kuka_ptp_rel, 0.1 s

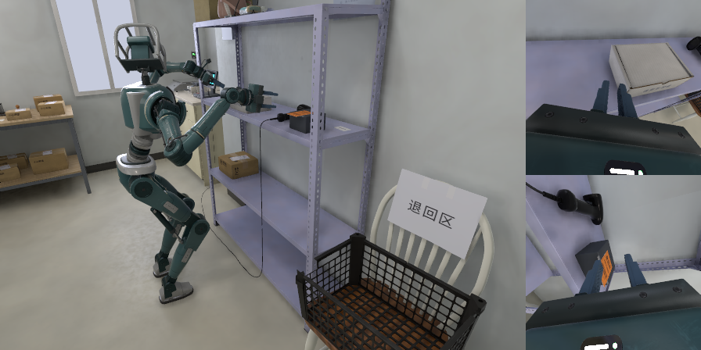R joints 148 115 -112 118 -104 51 -83, 435 -513 1154, 98 -1 -20, 20 1 98, 40. L joints 131 54 -105 126 -108 56 60, 487 126 1144, 78 -32 -54, -40 -92 -3, 16. Torso joints 333. Base. Camera -317 -1678 1406, 47 79 -40, 85 -52 -3

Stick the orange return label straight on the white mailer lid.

R: PTP_REL {A1 0.85, A2 0.63, A3 -0.70, A4 -2.82, A5 2.63, A6 -1.50, A7 -4.55}
L: PTP_REL {A1 0.04, A2 0.00, A3 0.02, A4 -0.03, A5 0.08, A6 0.01, A7 -0.05}
